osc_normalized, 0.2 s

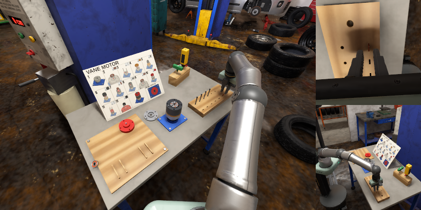R 729 -239 67, 5 -6 -100, -74 -67 1, 18. Base. Head 2 45. Camera 14 153 645, 70 3 -71, 4 -100 0

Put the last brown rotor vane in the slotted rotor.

[0.001, -0.005, -0.011, -0.006, 0.002, -0.021, 0.67, 0.000, 0.000, 0.000, 0.000, 0.000]
